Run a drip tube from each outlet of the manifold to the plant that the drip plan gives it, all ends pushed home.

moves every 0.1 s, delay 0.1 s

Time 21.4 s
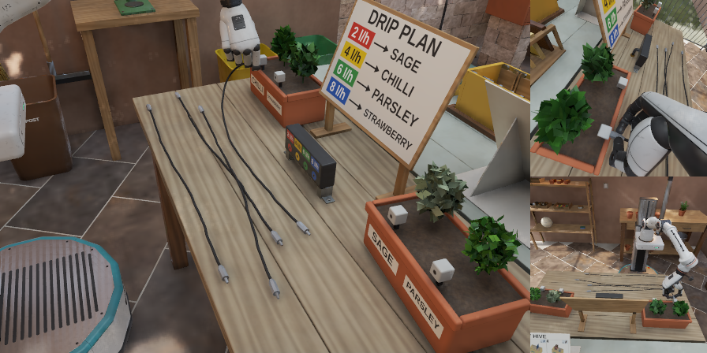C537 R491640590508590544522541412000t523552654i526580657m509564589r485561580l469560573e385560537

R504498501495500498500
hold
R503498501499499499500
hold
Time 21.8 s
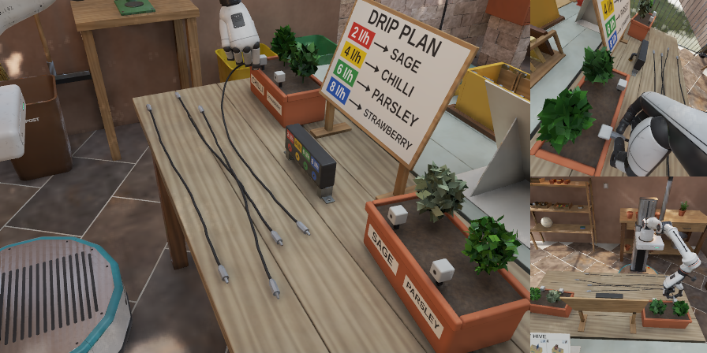C537 R491640590511591539523536410000t521553654i526580657m509564589r485561580l469560573e385562539

hold
R500498499
R497498498
hold
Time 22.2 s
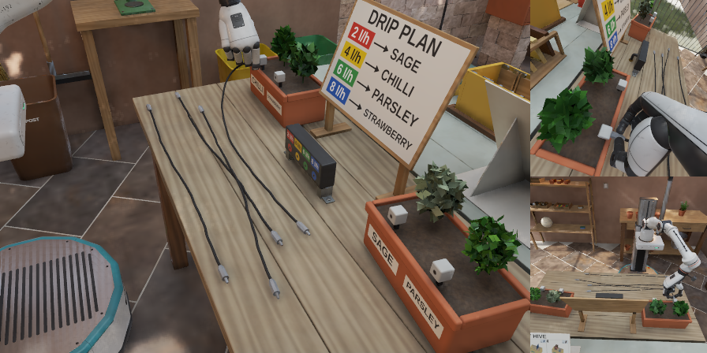C537 R491640590511591539524536410000t522552654i526580657m509564589r485561580l469560573e384560539

R498498498
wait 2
Rt503516492i503484491
Rt501505497i501494497l500500499
Rt500499500i500501500l500500501
Rt500499500l500500501
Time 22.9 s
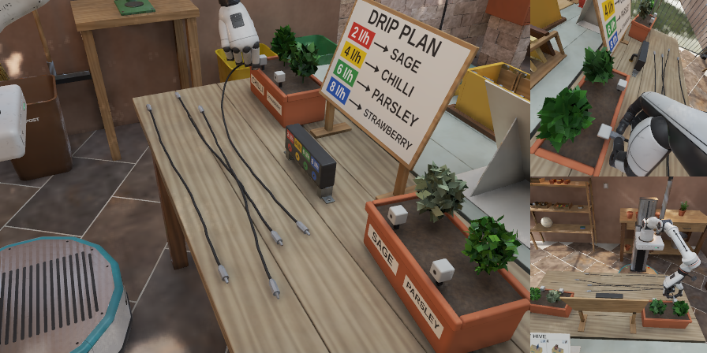C537 R491640590511592539524535410000t523552654i526580657m509564589r485561579l469560572e384559538

Rt500498500i500502500l501500500
Rt500498500i500502500
Rt500494500i499506499m500499503r500499502l501499501
Rt501493500i499510499m500499508l500500504
